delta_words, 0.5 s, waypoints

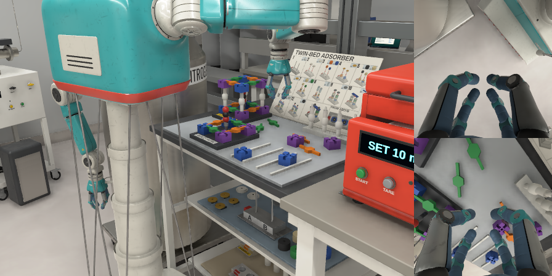R 240 343 1384, 0 100 0, 55 0 -83, 36, tips 0 -25 123, 24 0 123, 0 25 123, -24 0 123. L -489 829 1508, 0 100 0, 76 0 -64, 20, tips 0 17 123, 17 0 123, 0 -17 123, -17 0 123. Base. Camera 1361, -1 34 94, 100 4 0

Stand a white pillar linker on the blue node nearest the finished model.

R right 124 down 18 away 11 ccw 24 open 1t500500500i499500500m500499500r501500499 L right 0 close 1t500500500i500500500m500500500r500500500 B500500500
